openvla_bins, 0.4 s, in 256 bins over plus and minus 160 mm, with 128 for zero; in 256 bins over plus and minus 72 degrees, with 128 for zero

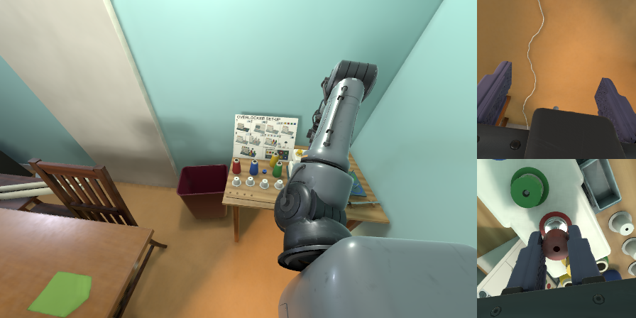R 404 -52 888, -1 72 69, -46 61 -65, 27. L -302 607 508, 0 72 69, 7 -69 72, 94. Base. Head -86 44. Camera 799, 0 -72 -69

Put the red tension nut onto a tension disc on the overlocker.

129 129 129 128 128 128 0 128 128 128 128 128 128 255 128 128 128 128 128
